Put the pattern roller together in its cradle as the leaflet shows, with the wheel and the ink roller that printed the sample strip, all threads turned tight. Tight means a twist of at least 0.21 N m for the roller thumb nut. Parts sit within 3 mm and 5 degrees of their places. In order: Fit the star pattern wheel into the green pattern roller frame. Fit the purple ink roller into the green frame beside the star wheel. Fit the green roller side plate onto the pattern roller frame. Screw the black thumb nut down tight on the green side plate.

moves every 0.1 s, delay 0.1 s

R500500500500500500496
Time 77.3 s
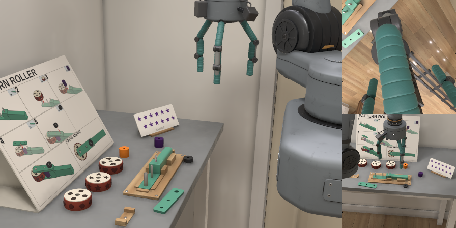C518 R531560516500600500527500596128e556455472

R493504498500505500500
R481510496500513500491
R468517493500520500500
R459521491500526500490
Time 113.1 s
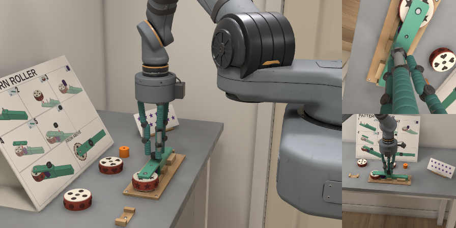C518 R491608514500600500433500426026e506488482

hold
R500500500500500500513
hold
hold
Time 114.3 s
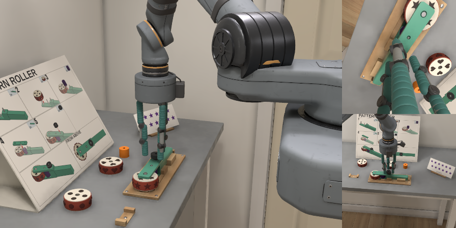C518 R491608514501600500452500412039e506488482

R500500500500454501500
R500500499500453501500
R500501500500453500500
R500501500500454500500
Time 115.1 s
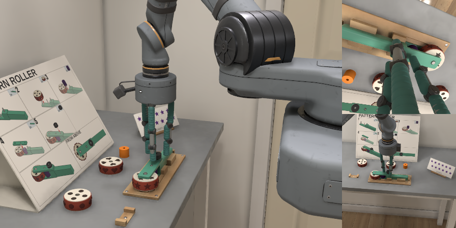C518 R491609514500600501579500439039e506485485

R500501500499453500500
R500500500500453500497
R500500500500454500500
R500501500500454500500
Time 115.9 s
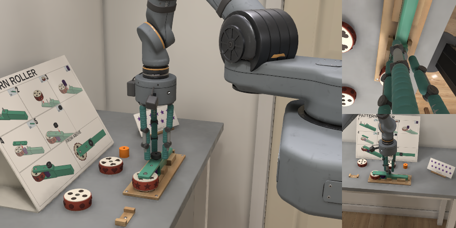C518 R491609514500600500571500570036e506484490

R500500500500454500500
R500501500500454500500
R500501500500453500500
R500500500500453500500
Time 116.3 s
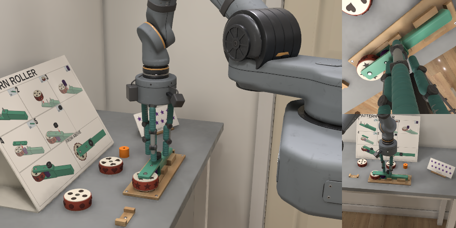C518 R491609514500600500509500600036e506483491

R500500500500453500500
R500501500499454500500
R500501500499454500500
R500500500500454500500
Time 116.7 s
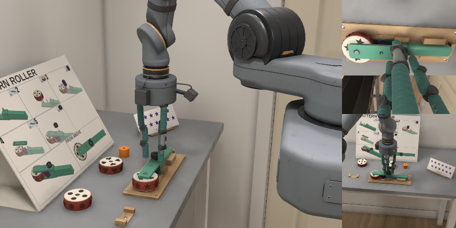C518 R491609514500600500441500581036e507483493

R500500500500457500500
R500500500500463500485
R500501500500478500500
R500500500
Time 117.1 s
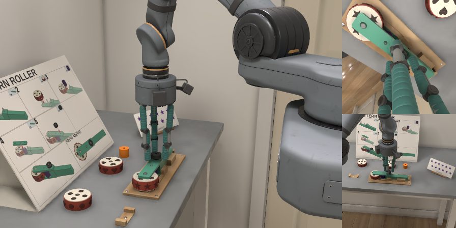C518 R491610514500600500406500535036e508483494

hold
hold
hold
R500500500500500500493
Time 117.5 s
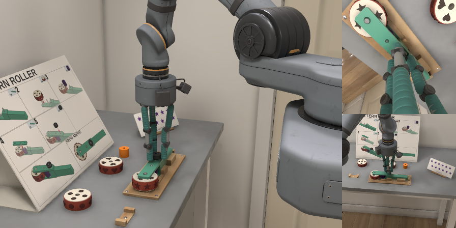C518 R491610514500600500403500523026e508483494

R500500500500500500504
hold
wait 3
R500500500500523500500
R500500500500545500500
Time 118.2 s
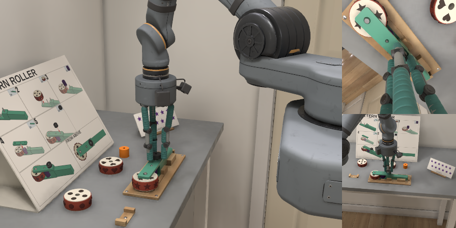C518 R491610514500600500403500523026e508483494

R500500500500552500500
R500500500500552500500
R500500500500552500500
R500500500500552500500
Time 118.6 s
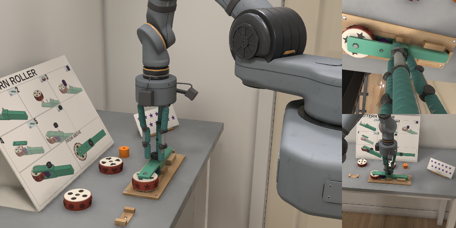C518 R491610514500600500443500582026e507483493

R500500500500553500500
R500500500500553500500
R500500500500552500500
R500500500500552500500
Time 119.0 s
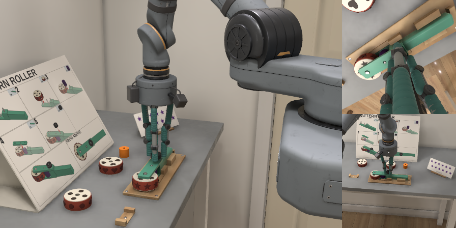C518 R491610514500600500520500598026e507484492

R500500500500553500500
R500500500500553500500
R500500500500552500500
R500500500500552500500
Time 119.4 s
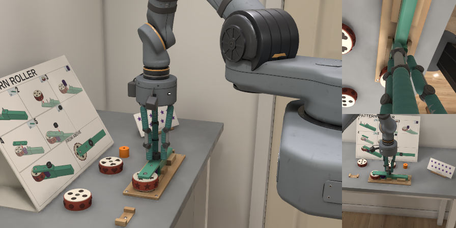C518 R491610514500600500579500562026e506484490

R500500500500553500500
R500500500500553500500
R500500500500552500500
R499500500500552500500
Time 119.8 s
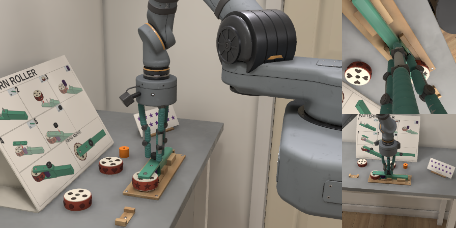C518 R491610514500600500597500477026e506485488

R499500500500553500500
R500500500500553500500
R500500499500552500500
R500500499500552500500
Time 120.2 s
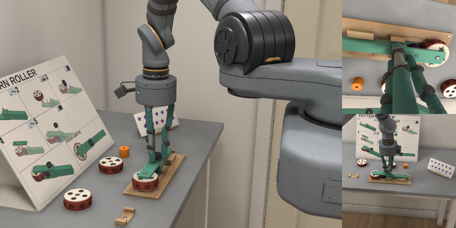C518 R491610514500600500551500414026e506486486

R500500500500553500500
R500500500500552500500
R500500500500552500500
R500500500500549500500
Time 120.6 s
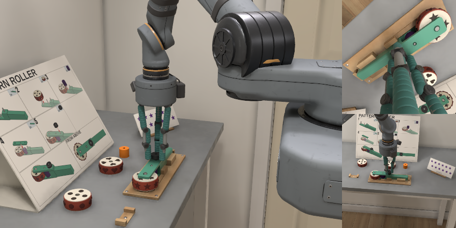C518 R491610514500600500483500401026e506488484

R500500500500531500500
hold
hold
hold
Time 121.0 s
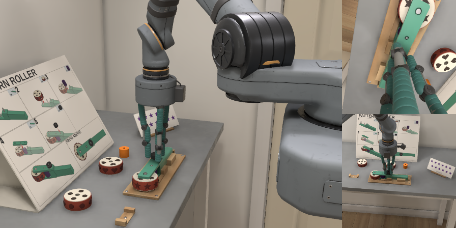C518 R491610514500600500433500426026e506489482

R500500500500498500510
R500500500500494500509
R500500500500477500500
R499500500500460500500
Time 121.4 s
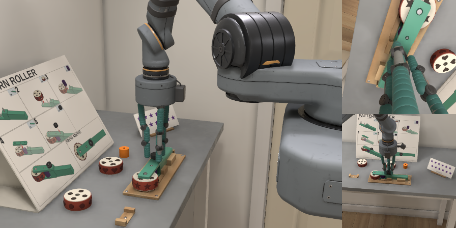C518 R491610514500600500436500423034e506489482

R500500500500452500500
R500500500500448500500
R500500500499447500500
R500500500499447500500
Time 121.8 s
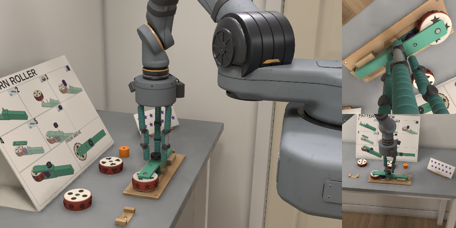C518 R491610514500600501499501400035e506487484

R500500500500448501500
R500499500500448501500
R501500500500447500500
R500500501500447500500
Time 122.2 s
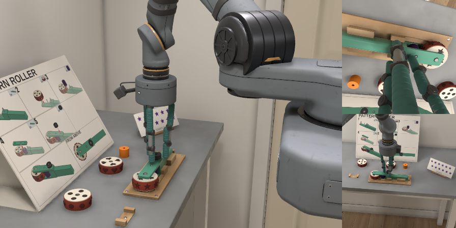C518 R491610514500600500571500430035e506486486

R500500500500448500500
R500500500500448500500
R500500500500447500500
R500500500499448500500
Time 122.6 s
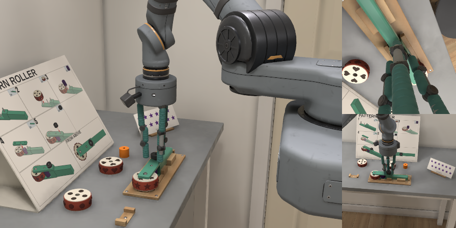C518 R491610514500600501600500503035e506485488

R500500500499448500500
R500500500500448500500
R500500500500448500500
R500500500500448500500
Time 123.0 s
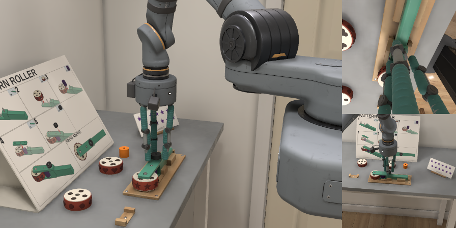C518 R491610514500600500567500574035e506484490

R500500500500447500500
R500500500500447500500
R500500500500448500500
R500500500499448500500
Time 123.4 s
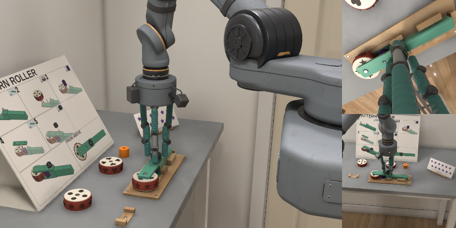C518 R491610514500600501494499600035e506483492

R500500500499448500500
R500500500500448500500
R500500500500448500500
R500500500500451500486
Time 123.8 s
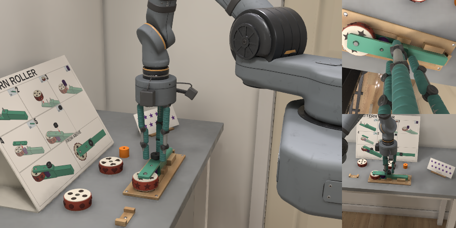C518 R491610514500600500424500565035e507483494

R500500500500469500500
R500500500500488500500
hold
hold
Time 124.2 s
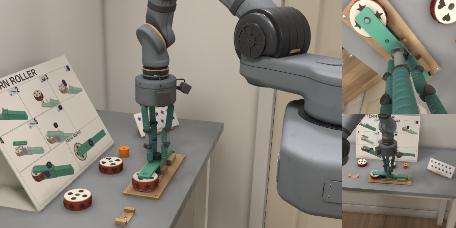C518 R491610514500600500402500522027e508483494

hold
R500500500500500500493
R500500500500500500504
hold
hold
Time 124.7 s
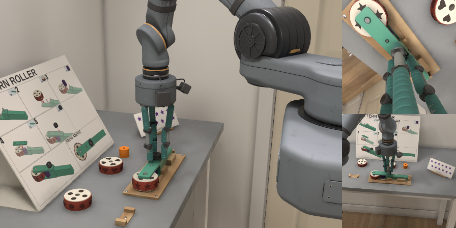C518 R491610514500600500402500521026e508483494

R500500500500522500500
R500500500500544500500
R500500500500551500500
R500500500500552500500
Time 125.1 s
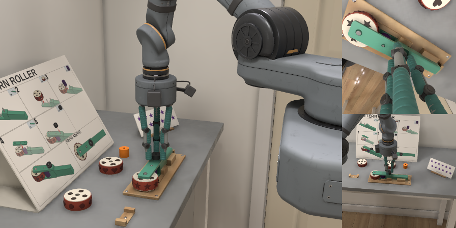C518 R491610514500600500414500552026e507483494

R500500500500552500500
R500500500500552500500
R500500500500552500500
R500500500500552500500
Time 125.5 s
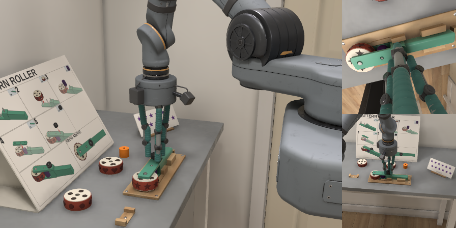C518 R491610514500600500477500597026e507483493

R500500500500552500500
R500500500500552500500
R500500500500552500500
R500500500500552500500
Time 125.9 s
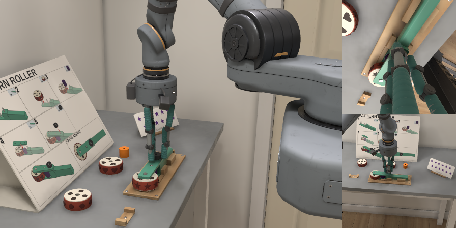C518 R491610514500600500562500579026e506484491

R500500500500552500500
R500500500500552500500
R500500500500551500500
R500500500500549500500
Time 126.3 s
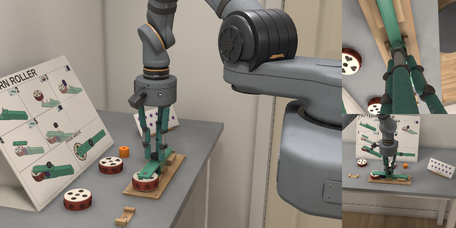C518 R491610514500600500598500521026e506485489

R500500500500538500500
R499500500500524500500
R500500500500518500500
R500500500500517500500
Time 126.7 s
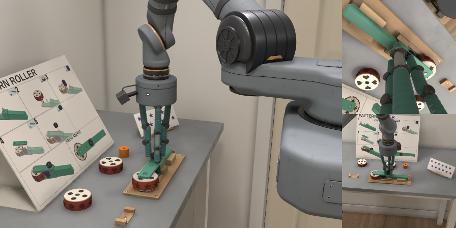C518 R491610514500600500593500464026e506485488

R500500500500517500500
R500500500500519500500
R500500500500532500500
R500500500500545500500
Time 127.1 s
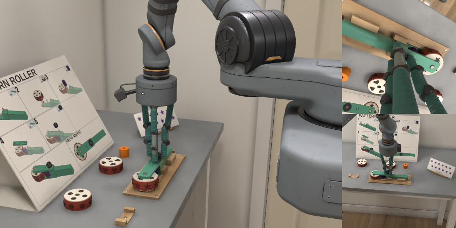C518 R491610514500600500576501435026e506486487

R500500499500551500500
R500500499500552500500
R500500500500552500500
R499500500500552500500
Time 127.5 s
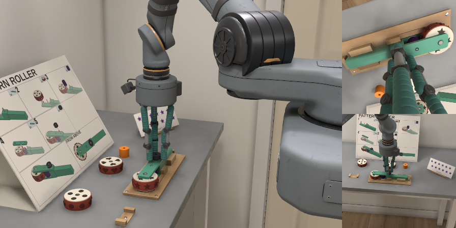C518 R491610514500600500509501400026e506487485

R499500500499552500500
R500500500499549500500
R500500500500530500500
R500500500500510500500
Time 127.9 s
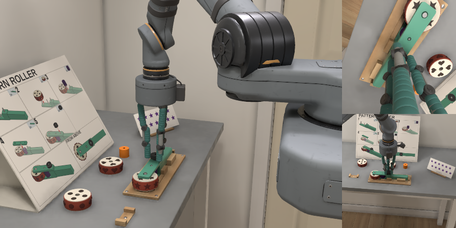C518 R491610514500600500445500416026e506488483

hold
hold
R500500500500498500510
R500500500500493500509
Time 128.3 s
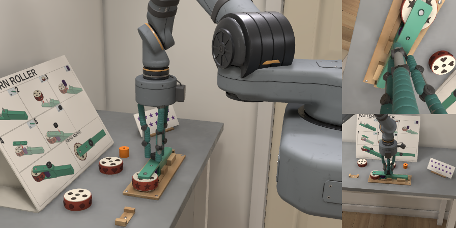C518 R491610514500600500438500422026e506488483

R500500500500477500500
R500500500500460500500
R500500500500451500500
R500500500500448500500
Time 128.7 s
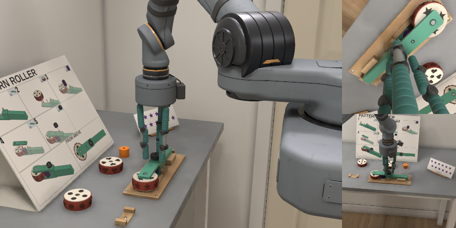C518 R491610514500600500467500405035e506488484

R500500500500448500500
R500500500500448500500
R500500500500447501500
R500500500500447501500
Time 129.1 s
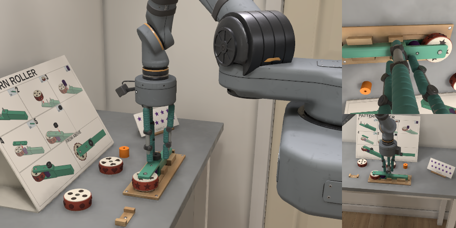C518 R491610514500600500544500410035e506487486

R500500500500448500500
R500500500500447500500
R500500500500447500500
R500500500500448500500
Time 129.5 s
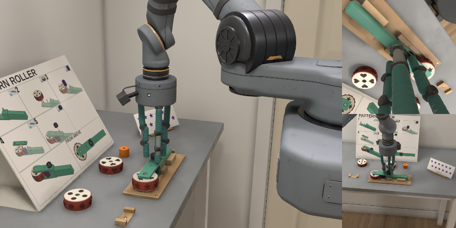C518 R491610514500600500596500471035e506485488

R500500500500448500500
R500500500500448500500
R500500500499447500500
R500500500499447500500
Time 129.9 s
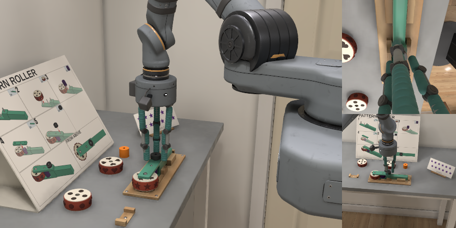C518 R491610514500600500583500556035e506484489

R501500500500448500500
R500500500500448500500
R500500500500448500500
R500500500500448500500
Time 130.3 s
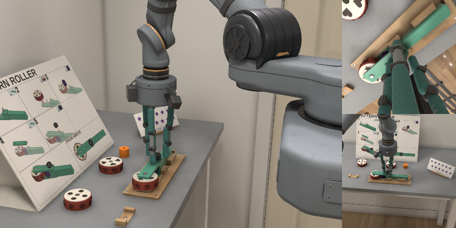C518 R491610514500600500517500599035e506484492

R500500500500447500500
R500500500500448500500
R500500500500448500500
R500500500500448500500
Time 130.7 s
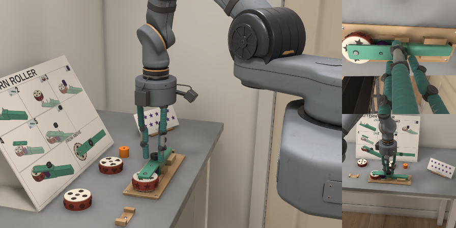C518 R491610514500600500441500580035e507483493

R500500500500448500500
R500500500500452500486
R500500500499469500500
R500500500499488500500
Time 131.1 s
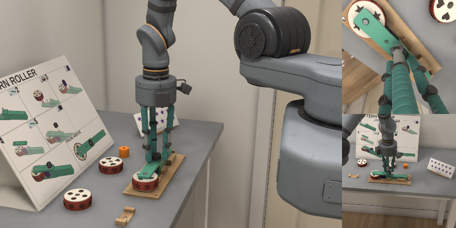C518 R491610514500600500402500520031e508483494

R500500500500497500500
hold
hold
R500500500500522500493
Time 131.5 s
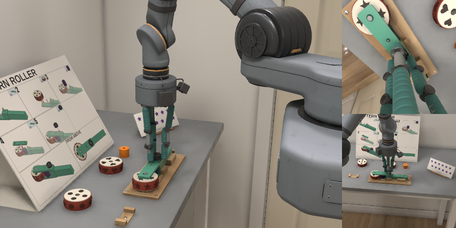C518 R491610514500600500401500514026e508483494

R500500500500544500504
R500500500500551500500
R500500500500551500500
R500500500500551500500
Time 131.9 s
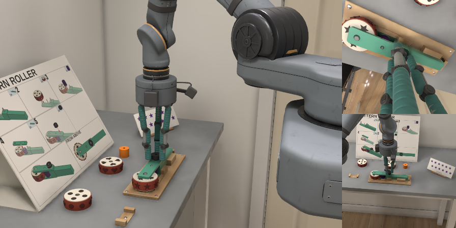C518 R491610514500600500428500569026e507483494

R500500500500551500500
R500500500500551500500
R500500500500551500500
R500500500500551500500
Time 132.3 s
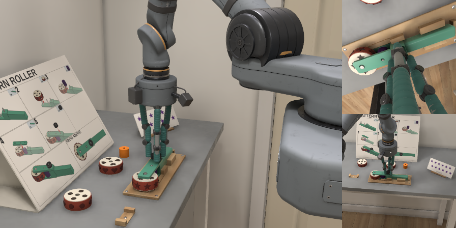C518 R491610514500600500488500599026e507484493

R500500500500549500500
R500500500500537500500
R500500500500524500500
R500500500500518500500
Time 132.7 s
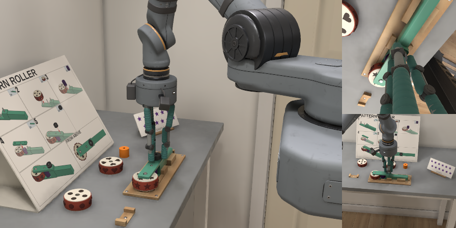C518 R491610514500600500554500584026e506484491

R500500500500516500500
R500500500500516500500
R500500500500519500500
R500500500500532500500
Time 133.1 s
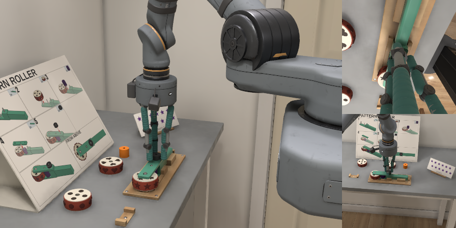C518 R491610514500600500577500564026e506484491

R500500500500545500500
R499500500500550500500
R499500500500550500500
R500500500500551500500
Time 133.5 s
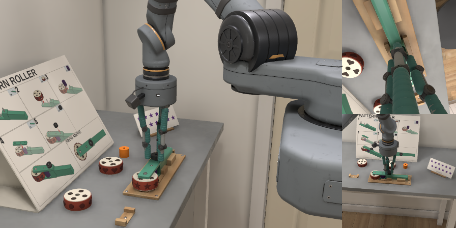C518 R491610514500600500600500503026e506485489

R500500500500551500500
R500500500500552500500
R500500499500551500500
R500500499500551500500
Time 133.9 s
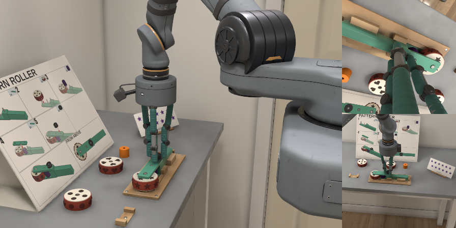C518 R491610514500600500573500431026e506486487

R500500500500552500500
R500500500500551500500
R500500500500551500500
R500500500500551500500
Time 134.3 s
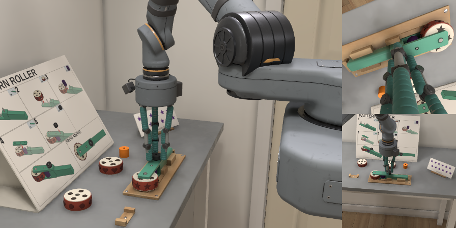C518 R491610514500600500503500400026e506487485

R500500500500547500500
R500500500500529500500
R500500500500511500500
hold
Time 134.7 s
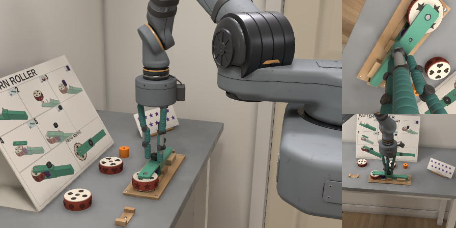C518 R491610514500600500450500413026e506488483

hold
R499500500500498500510
R500500500500493500509
R500500500500477500500
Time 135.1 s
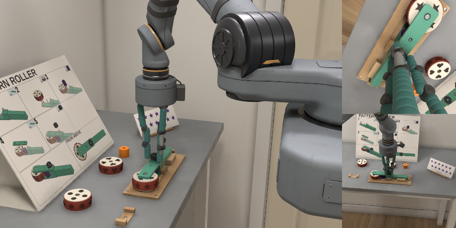C518 R491610514500600500451500413028e506488483

R500500500500461500500
R500500500500453500500
R500500500500450500500
R500500500500449500500
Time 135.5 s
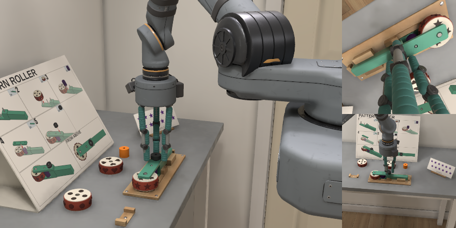C518 R491610514500600501509500400035e506487484

R500500500499448500500
R500500500499448500500
R500500500500450501500
R500500500500449501500
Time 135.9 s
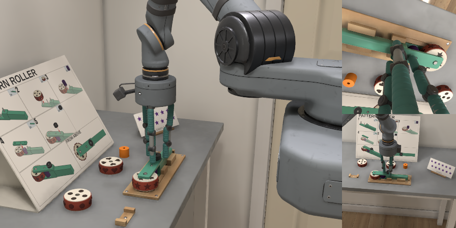C518 R491610514500600500577500436035e506486487

R500500500500449500500
R500500501500449500500
R500500500500449500500
R500500500500449500500
